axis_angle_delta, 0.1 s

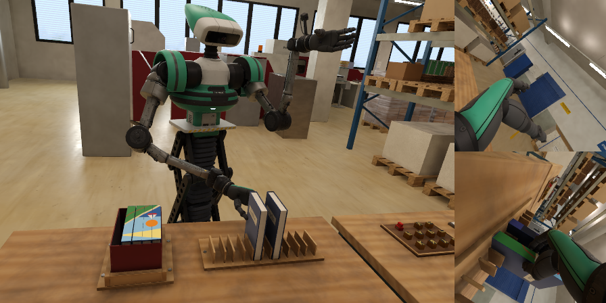R 513 -94 106, 91 -34 -23, 32 94 -9, 20, tips 15 31 124, 20 66 125, 4 65 124, -12 63 122, -28 63 109. L 504 178 747, 74 -66 12, -66 -75 -8, 96, tips 15 12 123, 21 -106 124, 4 -106 125, -13 -107 122, -28 -104 102. Base. Camera 1193 -705 662, -77 55 -33, 55 83 9

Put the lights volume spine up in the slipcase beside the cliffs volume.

right position: -0.2 0.1 0.8; rotation: 0.48 0.87 0.00 3.4; gripper: 0.5; thumb: 0.4 3.6 -1.7; index: 0.0 -2.2 -0.8; middle: 0.0 -1.0 -0.4; ring: 0.1 -0.7 -0.2; little: 0.0 -0.1 0.0
left position: 0.0 0.0 0.0
